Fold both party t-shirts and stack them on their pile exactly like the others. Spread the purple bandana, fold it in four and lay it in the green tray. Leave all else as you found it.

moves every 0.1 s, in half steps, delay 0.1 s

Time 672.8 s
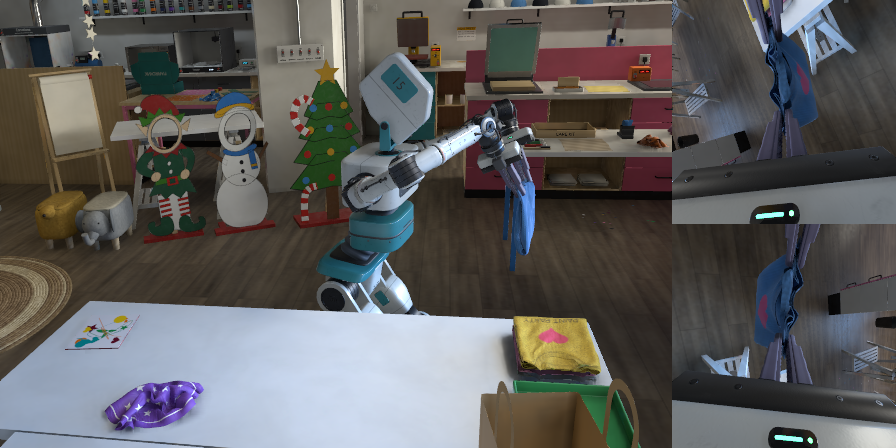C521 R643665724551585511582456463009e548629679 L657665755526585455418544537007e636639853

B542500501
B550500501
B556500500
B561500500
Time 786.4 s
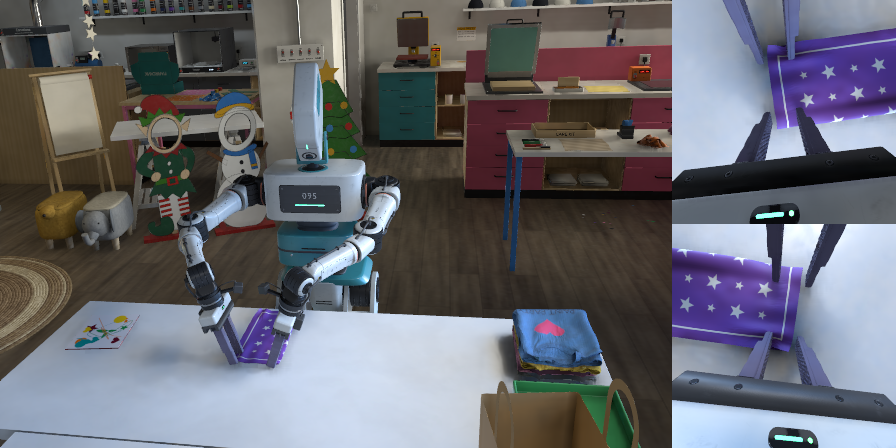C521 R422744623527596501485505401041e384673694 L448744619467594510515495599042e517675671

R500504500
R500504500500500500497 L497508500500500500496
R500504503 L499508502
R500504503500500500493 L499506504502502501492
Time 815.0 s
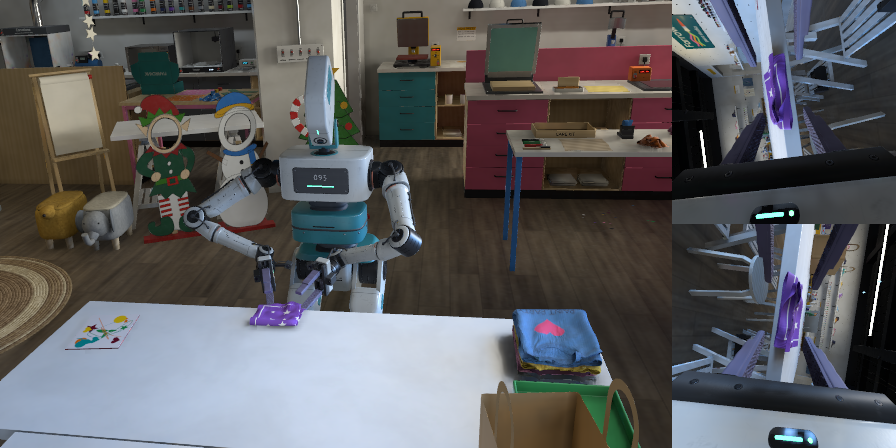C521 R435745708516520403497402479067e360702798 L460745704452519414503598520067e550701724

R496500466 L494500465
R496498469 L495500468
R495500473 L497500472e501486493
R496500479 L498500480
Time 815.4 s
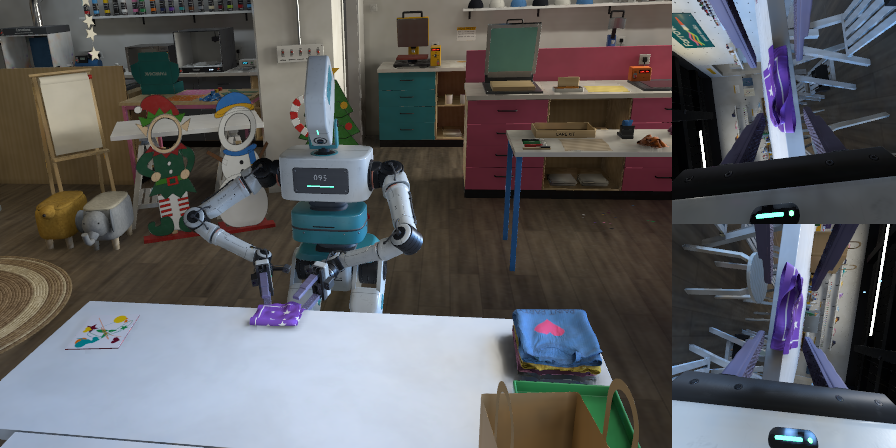C521 R434745701516520403497402479067e361702796 L459745697452519414503598520067e551699723

R498500486500500500486 L499498489500500500486
R501494496 L501494496
R500488503500500500474 L502490501500500500474
R499486504 L500486503
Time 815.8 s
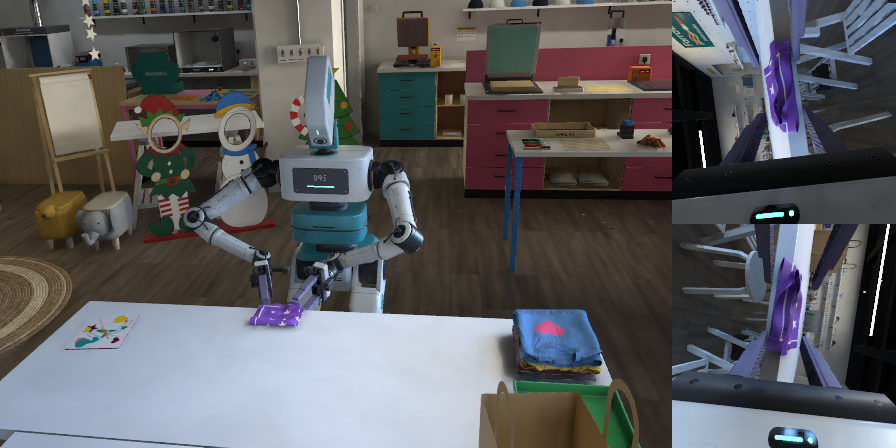C521 R434744699516520403497402479046e361702794 L459744695452519414503598520064e551697722

R500488503500500500490 L500486503500500500478
R500488503 L500488503
R499486502500500500495 L500486503500500500494
R499486502 L499486502
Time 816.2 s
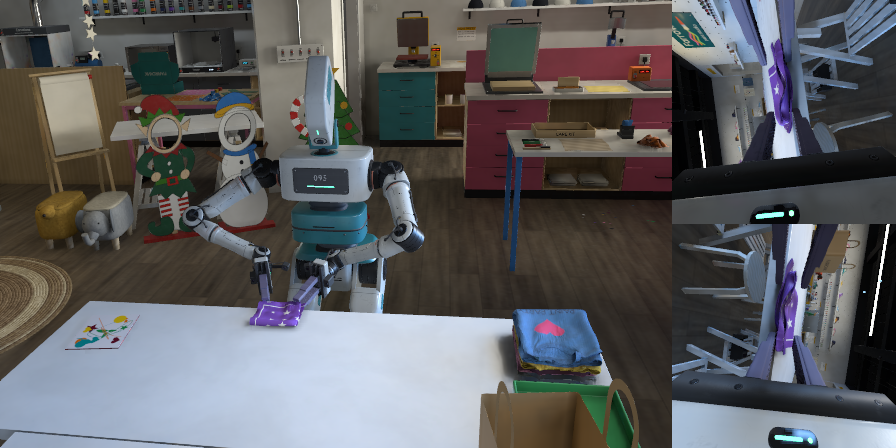C521 R434742699516520403497402479025e360701795 L459741695452520414503598521025e551696721

R500486500 L498486499
R499490494 L499490494
R500496490500500500495 L499496492500500500495
R499500489 L499500489
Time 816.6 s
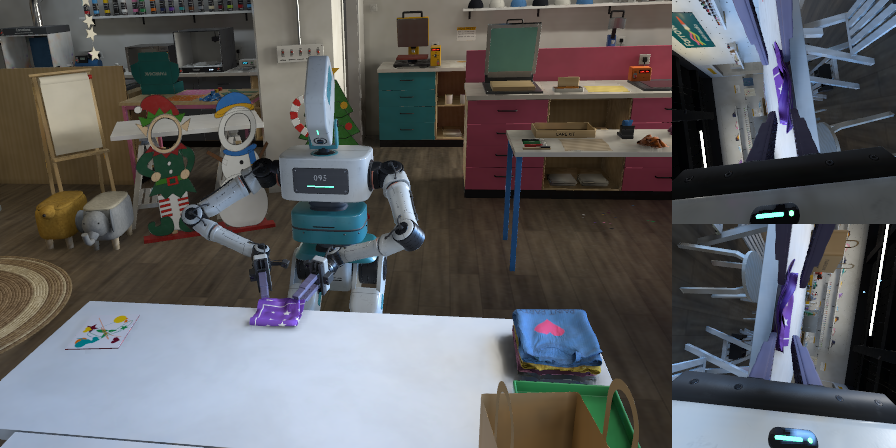C521 R434739699516520403497402479020e360700795 L459739695452519414503598520020e552695721

R499502489500500500480 L499502489500500500490
R501504493 L501506493500500500490
R500506497 L500506497500500500495
Re499496494 L500504500500500500495
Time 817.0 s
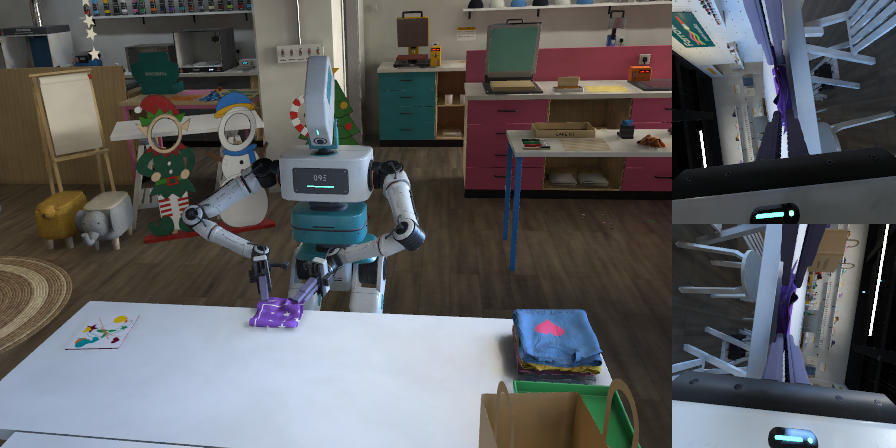C521 R434739697516520403497402479005e360700794 L459740693452519414503598520005e552694721

L500502500e497496498
R500500500
hold
hold
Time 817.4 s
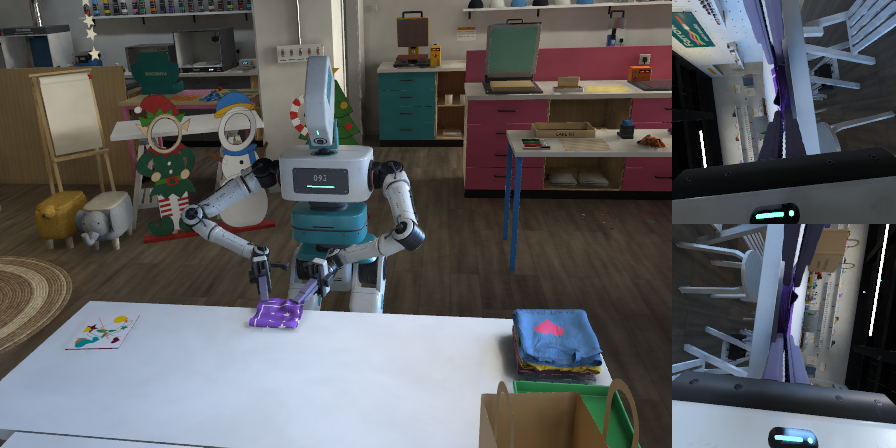C521 R434740697516520403497402479005e360699793 L459740693452519414503598520005e552694721

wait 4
R500498500500500500518
R500496500500500500520
R500494500
R500494500
hold
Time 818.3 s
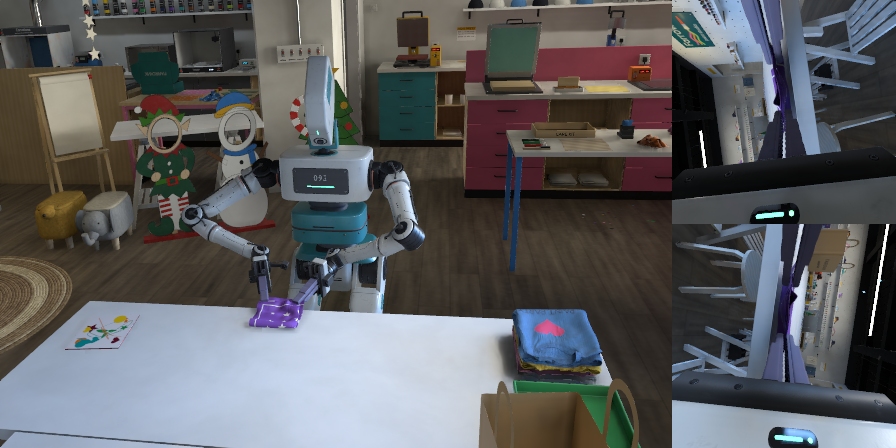C521 R434739697516520403497402479010e360699793 L459740693452519414503598520005e552694721

R500498497
R499500494
R499500489
R498500486
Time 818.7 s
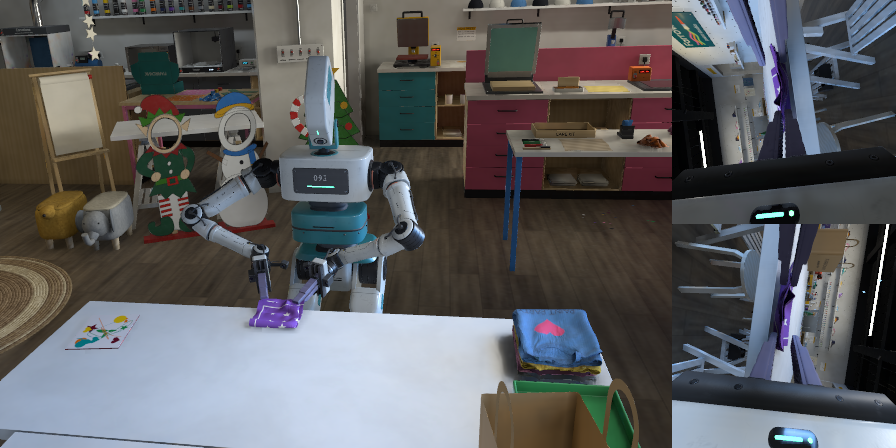C521 R433739696516520403497402479025e360699793 L459740693452519414503598520005e552694721

R498500486
R499500489
R499500489500500500492
hold
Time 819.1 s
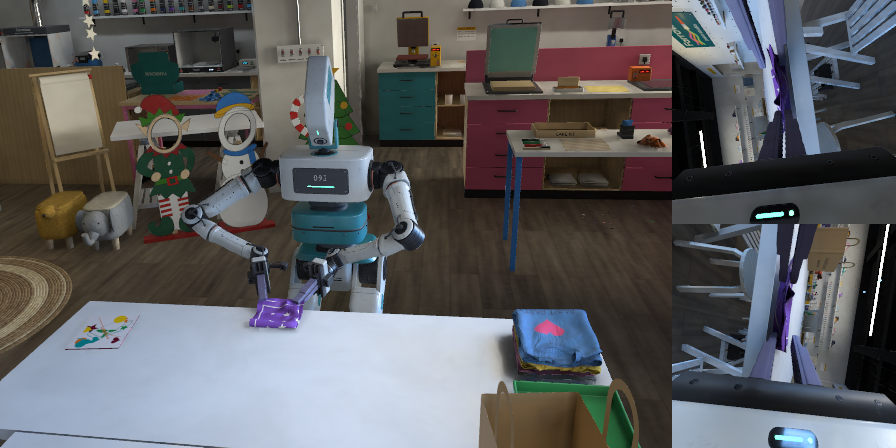C521 R433739693516520403497402479025e360699792 L459740693452519414503598520005e552694721

R500502497500500500476
R500506500
R500508500
hold
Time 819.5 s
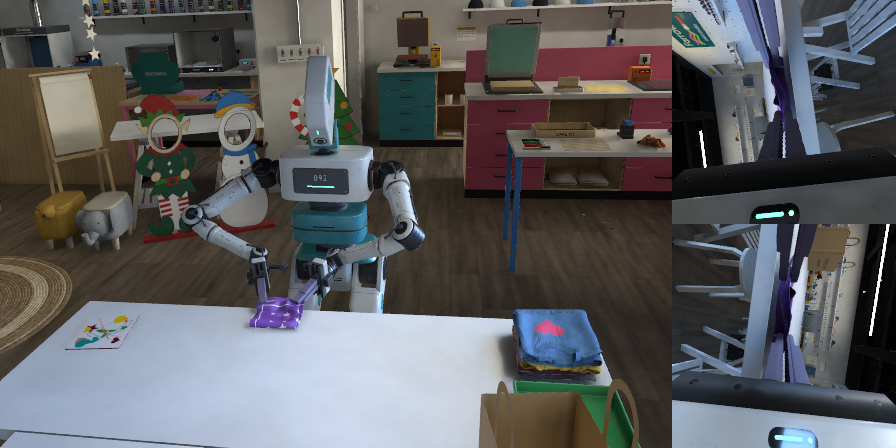C521 R433739692516520403497402479005e361699791 L459740693452519414503598520005e552694721

hold
hold
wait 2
R500490500503500500500 L500490500506500499500
R500480500508500499500 L500478497508500499500
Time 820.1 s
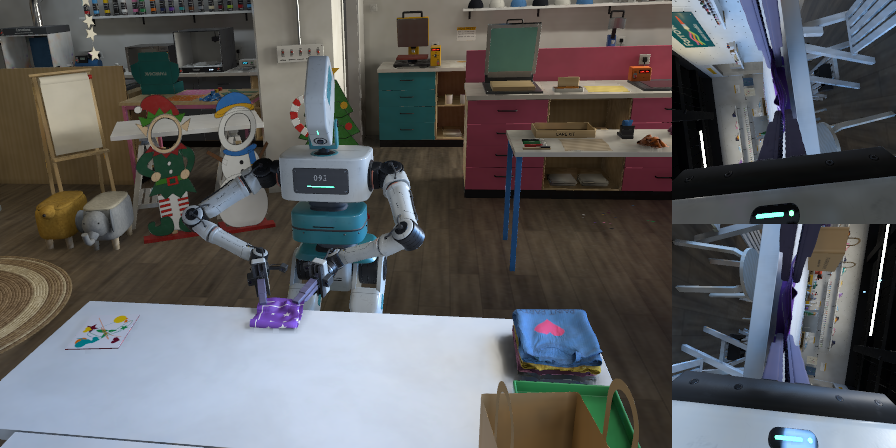C521 R433740692516520403497402479005e361699791 L459740693452520415503598521005e552694721

R500470500514500498500 L501464496511500499500
R500462500517500498500 L499456494517500498500
R500452500520500498500 L499448494520500498500e515446487
R501446498522500497500 L501442493522500497500e517438488
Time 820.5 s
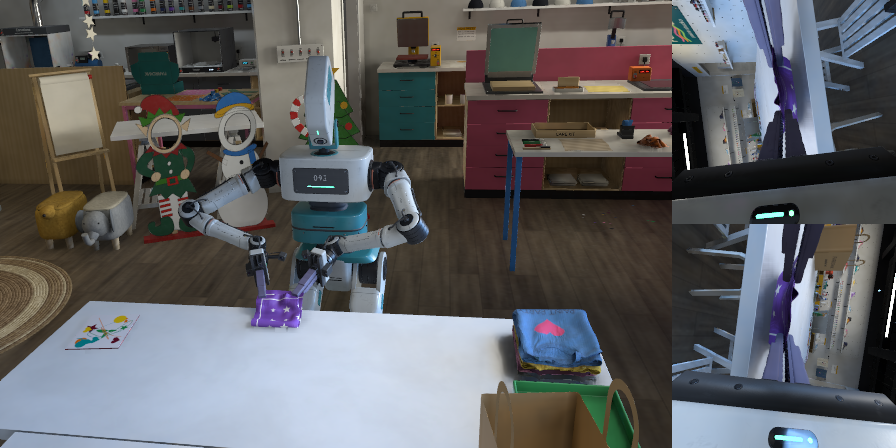C521 R433732692516530406495405469005e358694790 L459731692453530417505595531005e555688719

R502444497524500496500 L501440493524500496500e520436490
R502444497525500497500 L502440494525500497500e519438495
R502444497525500497500 L502442491525500497500e520438498
R504444495527500495500 L502442491525500497500
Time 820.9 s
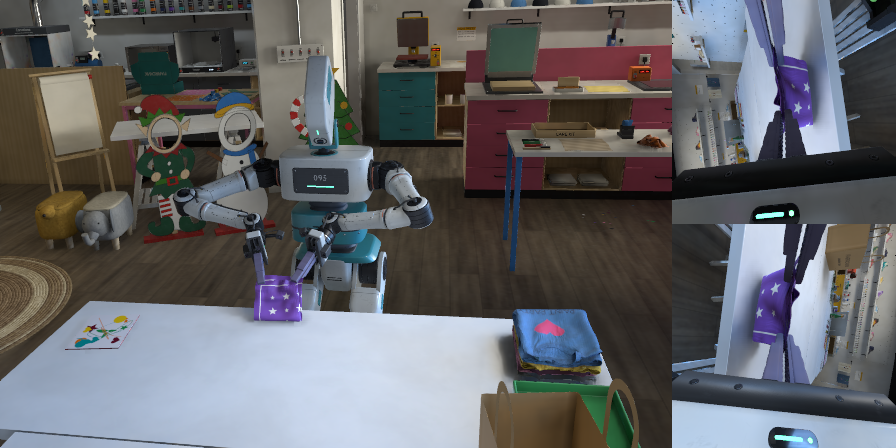C521 R433719692517546413493412453005e356681786 L459718690453546424507587548005e559674717

R505444494527500495500 L503442492525500497500
R505444494527500495500 L505444491524500496500
R502442494525500497500 L503442490524500496500
R505442494524500496500e513442480 L503442490524500496500e505470504
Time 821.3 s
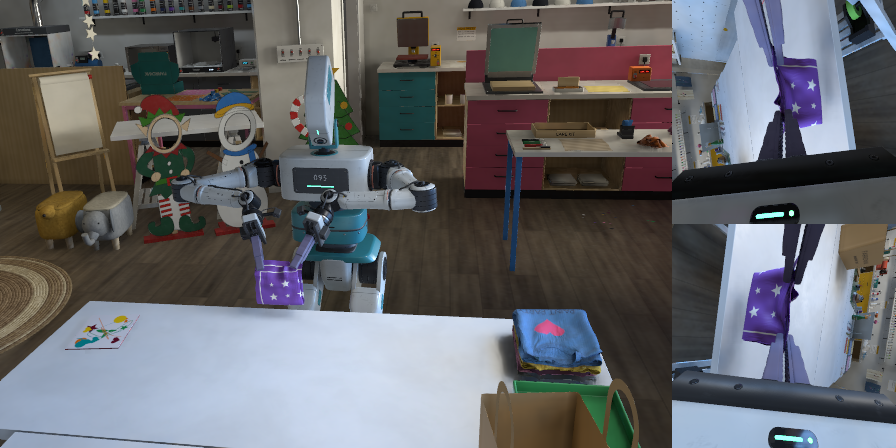C521 R434706690519561423490423437005e357668782 L459705688455560434510577563005e563661717

R506444492524500496500 L504442488524500496500e504452508
R503444490522500497500 L505444487522500497500
R503442490522500497500 L503440487522500497500
R505444487521500496500 L503442487522500497500
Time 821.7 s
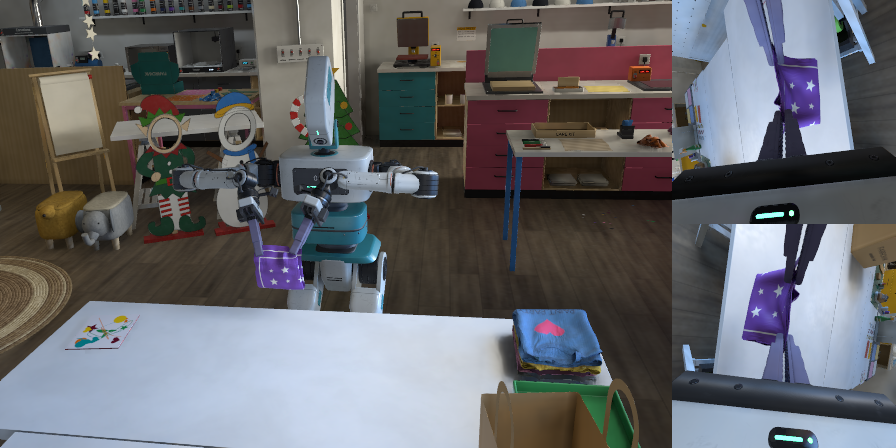C521 R435693688521573435489435424005e360656777 L460692685457572446512564576005e564651719

R505448487520500498500 L503448487520500498500
R504454488517502498500 L504454488517498498500
R505464491512502497500 L505464491512498497500
R502474494510500497500 L501474493508500499500
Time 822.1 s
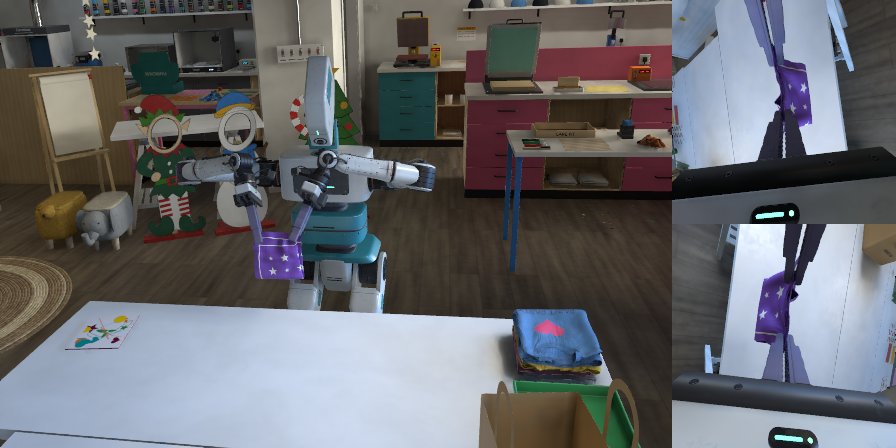C521 R436682685522581446487447416005e366649770 L461680683459580456513553584005e562645719

L501488496
R501498498
L500500500500500500500
R500500500
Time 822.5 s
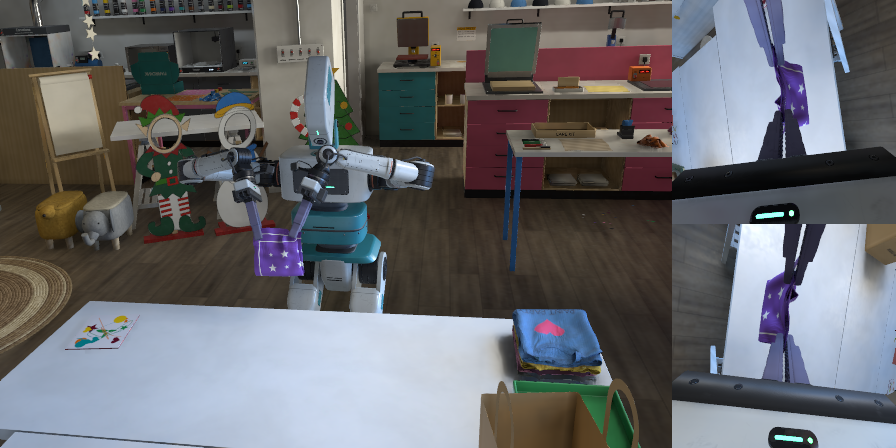C521 R436680685523582448487450415005e368647768 L461678682459581458513550585005e560644720

hold
hold
hold
hold
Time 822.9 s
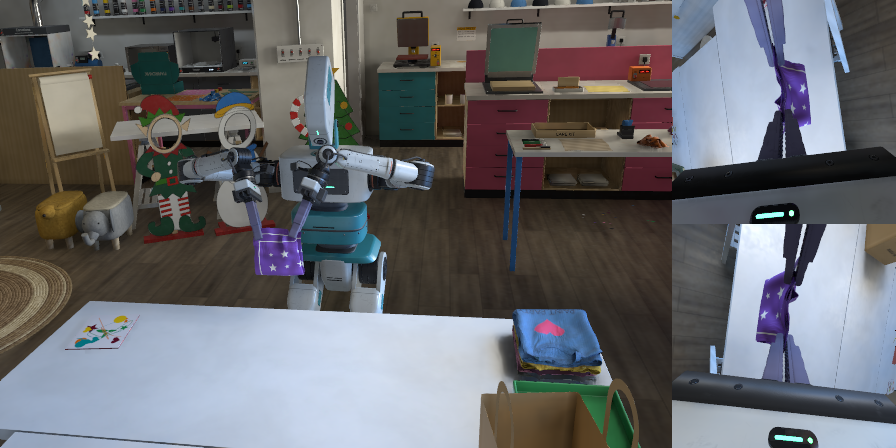C521 R436680685523582448487450415005e368647768 L461678682459581459513550585005e560644720

hold
hold
hold
hold
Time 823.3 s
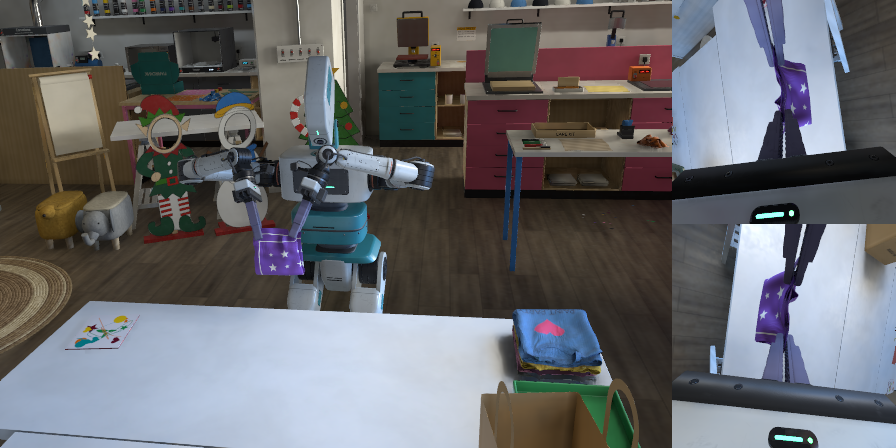C521 R436680685523582448487450415005e368647768 L461678682459581459513550585005e560644720

hold
hold
hold
B500500502
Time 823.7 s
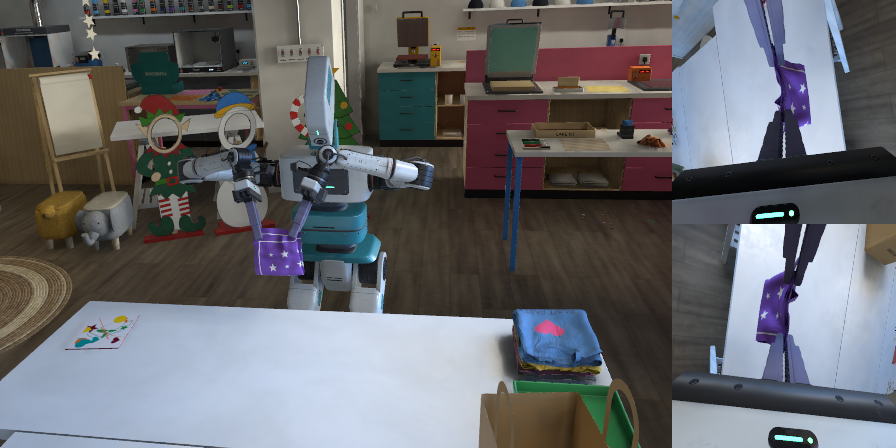C521 R436680685523582448487450415005e368647768 L461678682459581459513550585005e560644720

B500500508
B501500516
B502500524
L503500500 B502500531
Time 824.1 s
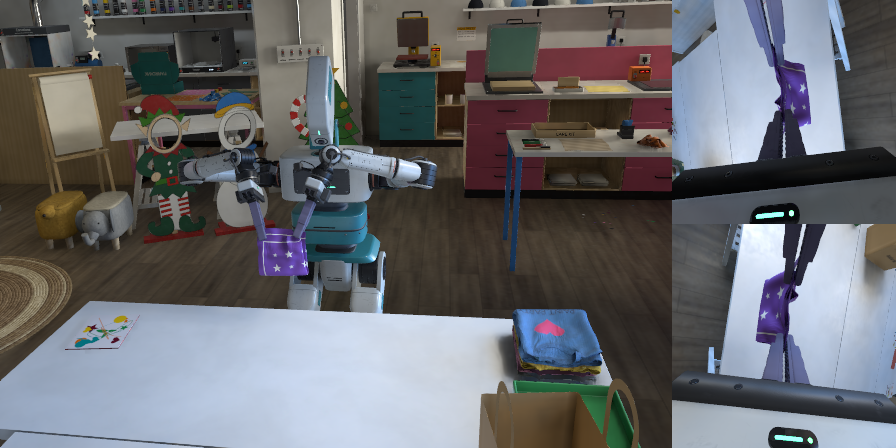C521 R440680683525582449490450414005e369647765 L466678681460581457510550586005e563644721

R503500500 B502500537
B502500544
B502500550
B503500556
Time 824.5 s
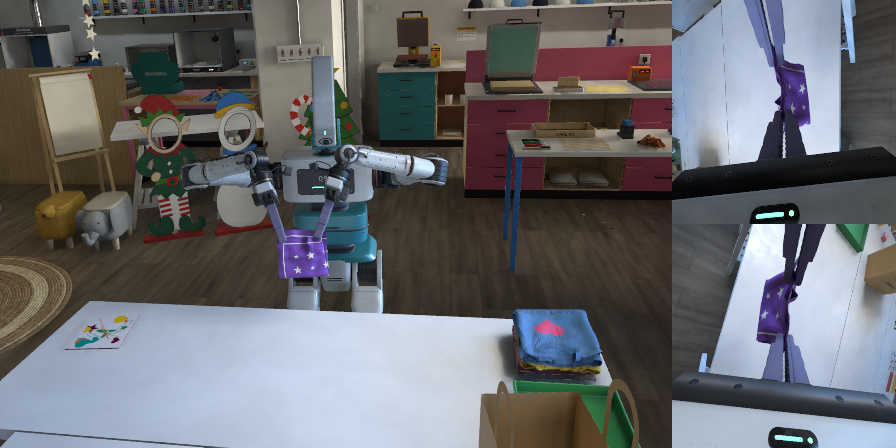C521 R457680677531582452500450414005e376647751 L483678678466581453500550586005e573644730

B503500561
R501500498 L503500500 B503500566
B503501570
R502500501 B504501573
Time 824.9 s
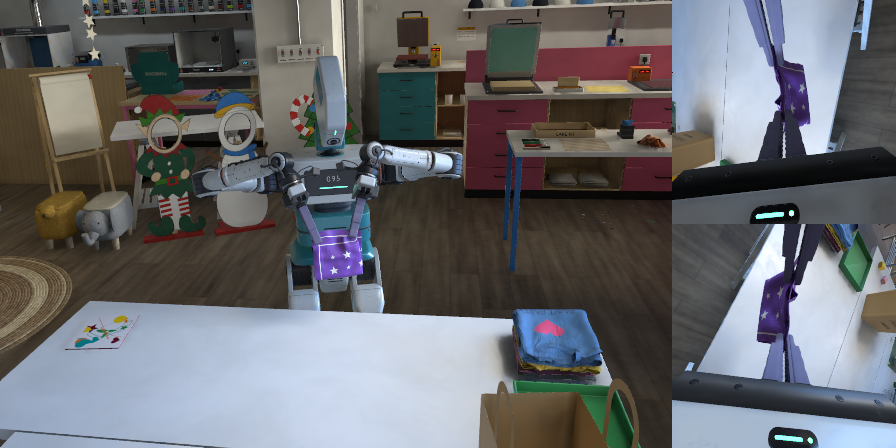C521 R485680672540582459517450415005e390647730 L510678679476581447483550585005e588644746

R502500501 B504500576
B504500579
B504500581
R502500501500498500500 B504500582
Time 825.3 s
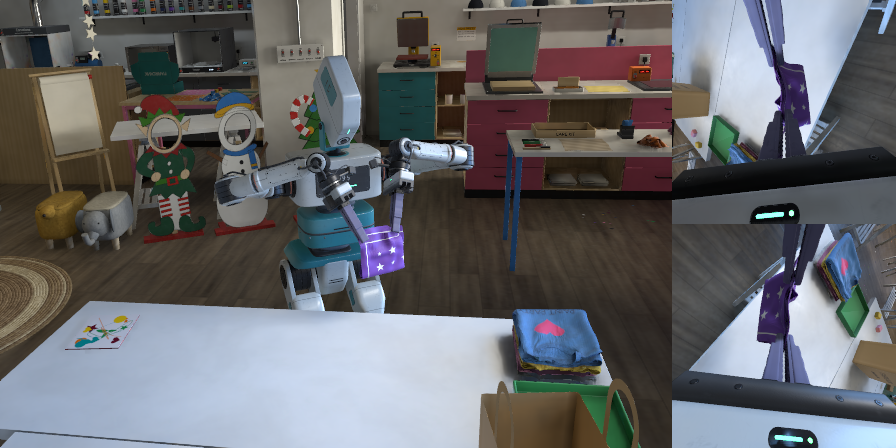C521 R519680674548582470537450422005e413647708 L542678686489581443463550578005e602644770

B504500582
L500500500 B504501581
B504501580
B504500578
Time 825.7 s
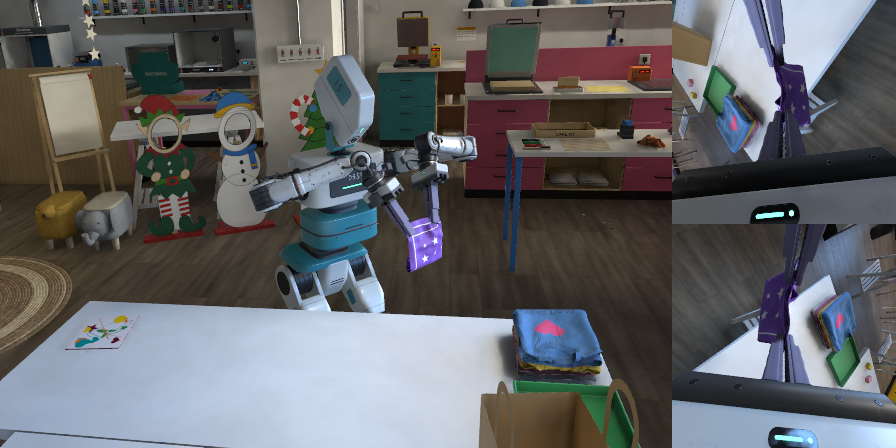C521 R554680686554582484556450434005e443647691 L573678703504581442445550567005e610644799

B504500576
B504500573
B504500570
B503500565
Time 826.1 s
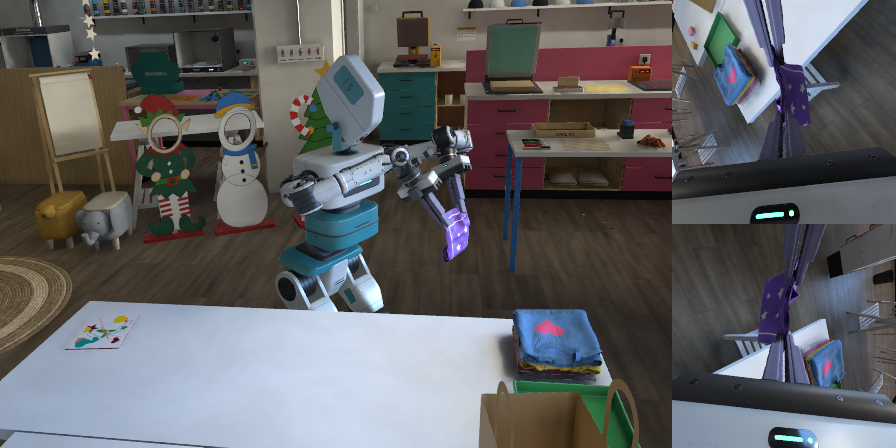C521 R583680703556582496570450449005e473647683 L597678724517581444431550552005e611644826

R498498499 L498500499 B503500560
B503500555
B503500549
B502500543
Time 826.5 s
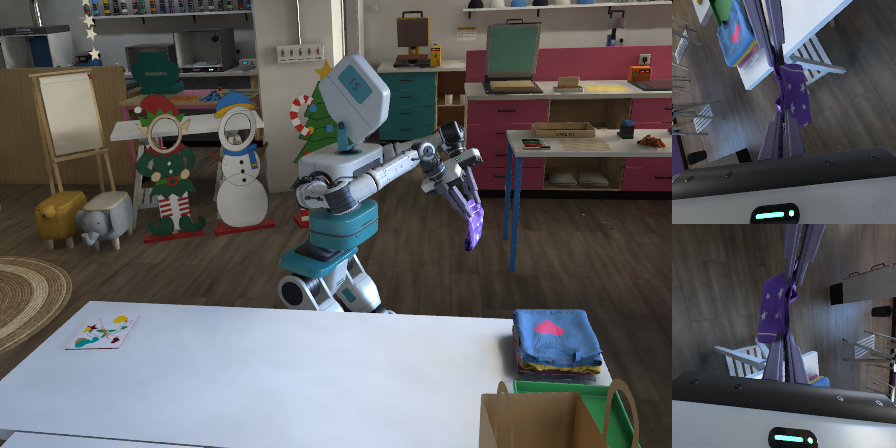C521 R602680721556582507578450462005e499647681 L612678744527581448423550538005e606644848

R498500499 B501500536
B501501529
L498500499 B501501522
L500500497 B501500515
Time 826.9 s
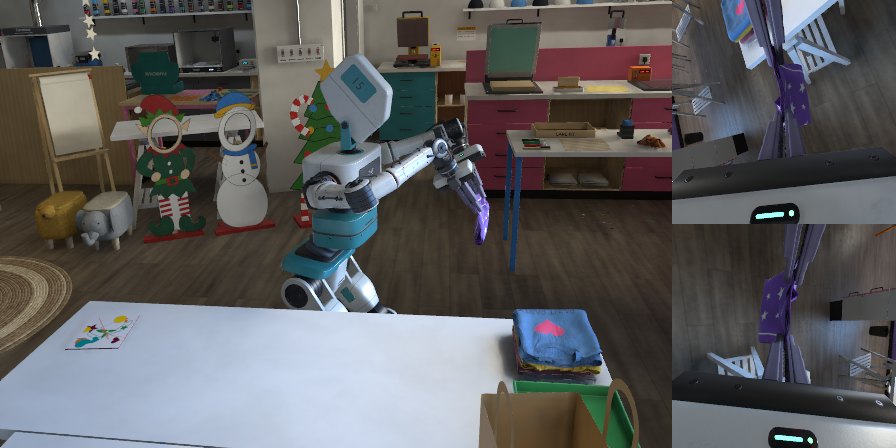C521 R611680733555582513581450471005e514647682 L618678757532581451419550530005e602644861

R498500499500502500500 B501499507
B502500502
B507500500
B515500499
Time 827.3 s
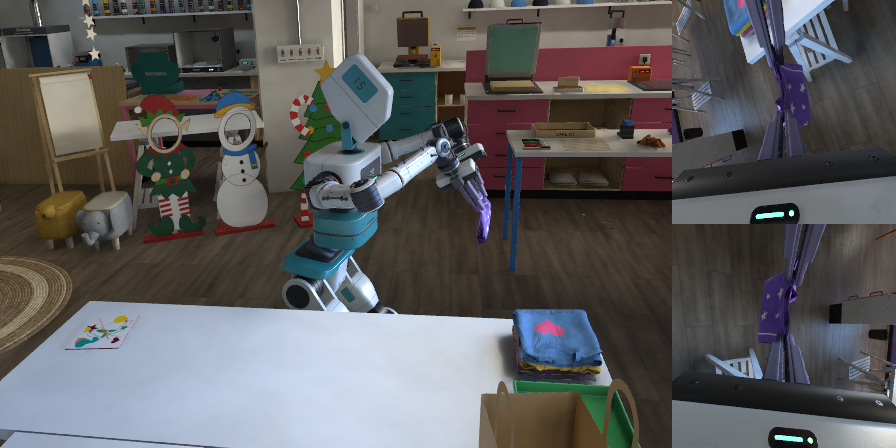C521 R613680735555582513582450471005e518647683 L620678759533581452418550528005e601644863

B523500499
B531500500
B537500500
B543500499
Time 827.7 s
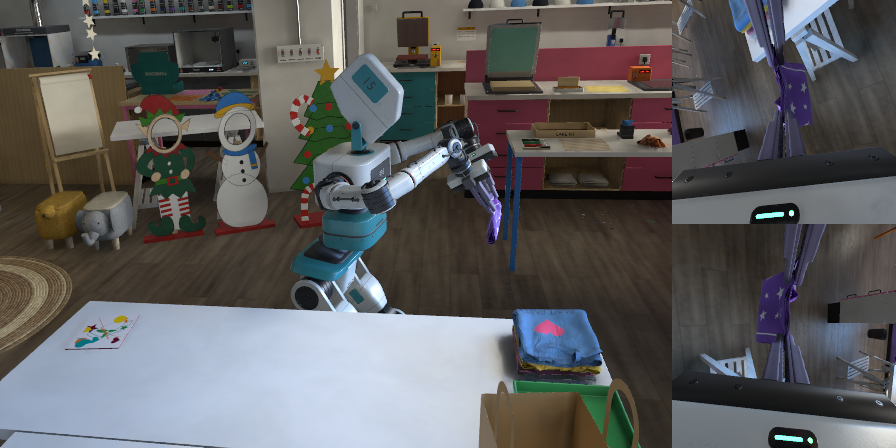C521 R623680730555582513582450471005e527647679 L630677754533581452418550529005e610644859

B549500499
B554500499
B558500500
B562500499
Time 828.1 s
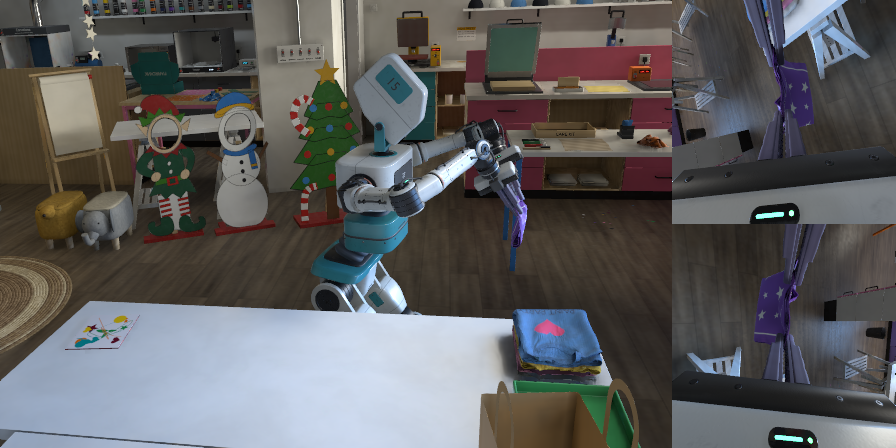C521 R644680721555582513582450471005e546647671 L651678745533581452418550529005e629644851

B566500499
B568500499
B569500499
B570500499
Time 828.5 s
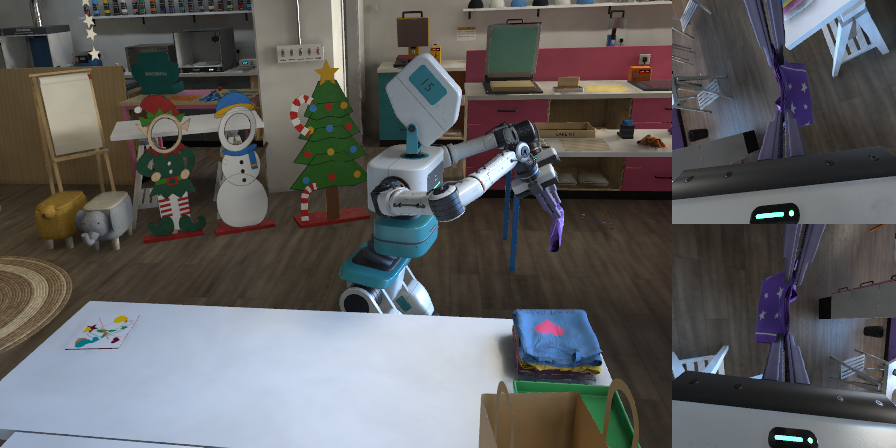C521 R671680709555582513581450471005e572647660 L678678733533581452418550529005e656644839

B570500499
B569500499
B567500499
B564500499
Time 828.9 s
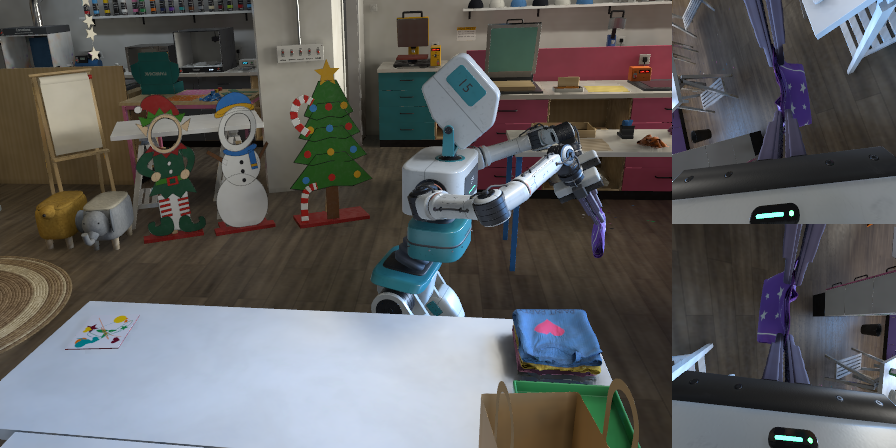C521 R699680697555582513581450471005e601647648 L707678721533581452419550529005e685644827

B561500499
B557500499
B552500499
B547500500
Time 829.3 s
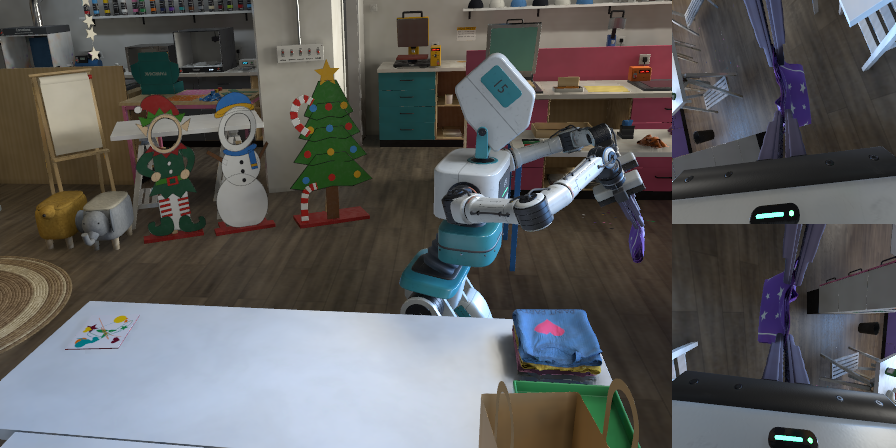C521 R724680686555582512581450470005e626647637 L731678710532581452419550530005e711644816

B541500500
B535500499
B528500499
B520500500
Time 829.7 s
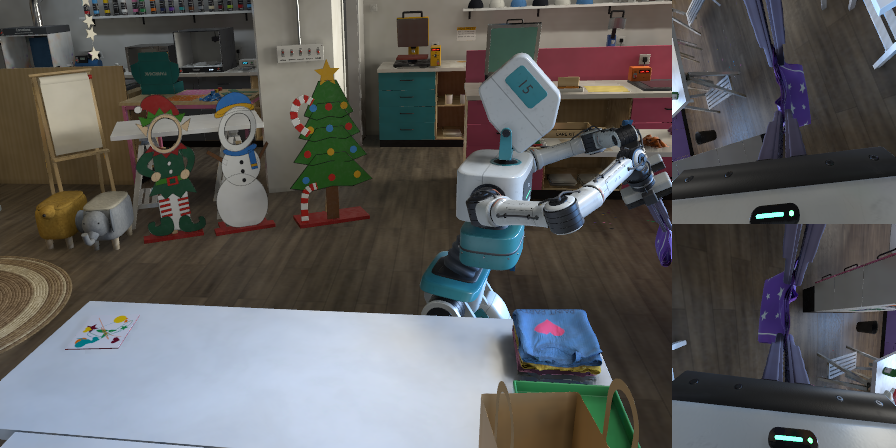C521 R740680679555582512581450470005e643647629 L747678703532581452419550530005e728644808

B513500500
hold
B501500497
B500500491
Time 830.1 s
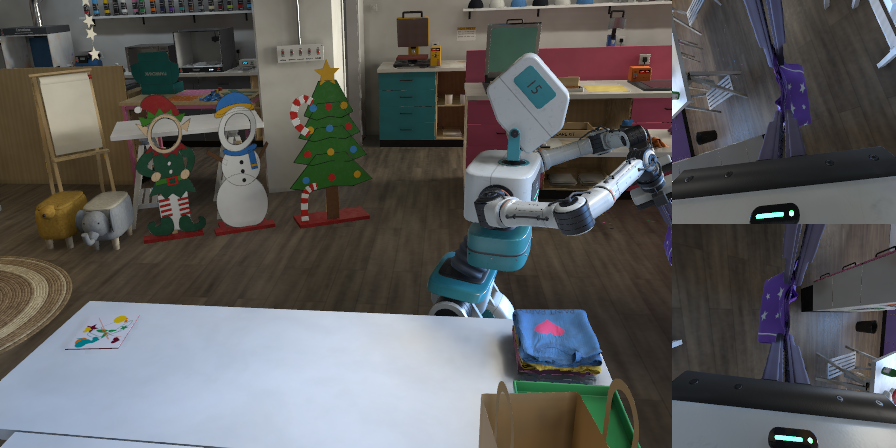C521 R744680677555582512581450470005e649647627 L751678701532581452419550530005e734644806

B501500483
B502500475
R500500497 L500500497 B503500467
B503500460
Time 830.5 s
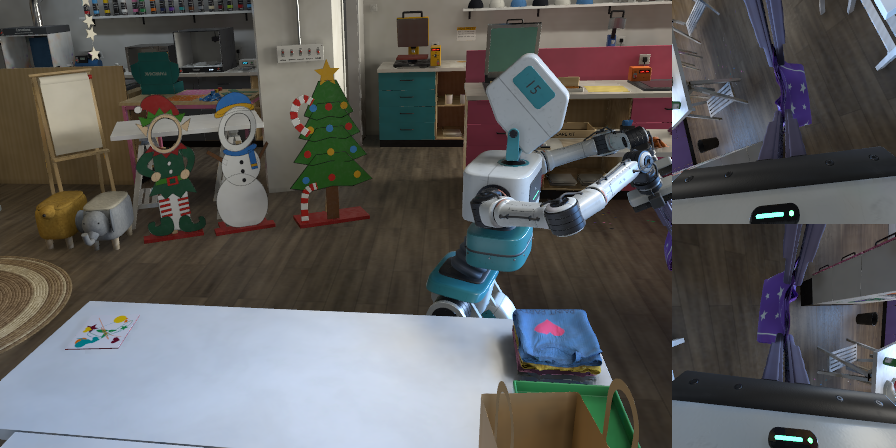C521 R739680670556582509579450465005e643647626 L748678693529581450421550535005e737644800

R498500499 B503500453
R498500499 L498500499 B503499447
R498500499 B503499441
B503500436
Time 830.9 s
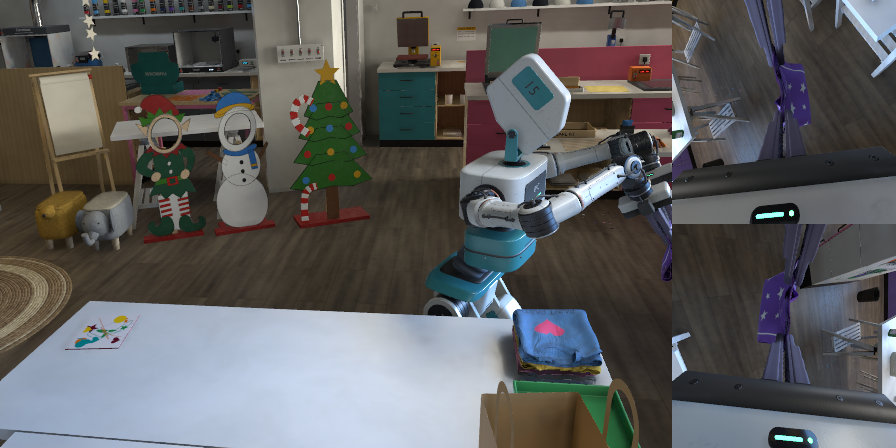C521 R726680652557582500573450454005e625647623 L739678674521581446427550546005e743644783

B504500431
B504500428
R498500499 L498500499 B504500424
L497500500500502500500 B504500422
